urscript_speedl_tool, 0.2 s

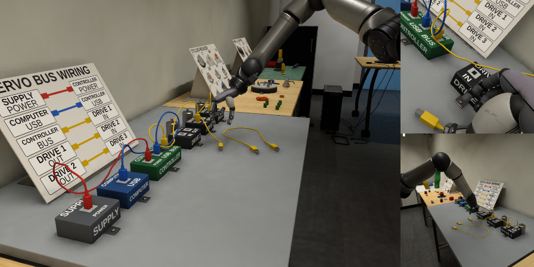R 67 304 1054, -2 93 -38, -100 0 5, 21, tips 12 16 104, 12 63 105, 6 36 62, -8 34 56. Base. Camera 1209, 0 31 95, 100 0 0

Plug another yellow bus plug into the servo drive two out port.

speedl(in_tool([0.019, -0.001, 0.032, 0.04, 0.26, -0.04]), a=5)
rq_move(188)
set_thumb([0.000, 0.000, 0.000])
set_index([0.000, 0.000, 0.000])
set_middle([0.000, 0.000, 0.000])
set_ring([0.000, 0.000, 0.000])
set_base([0.000, 0.000, 0.00])
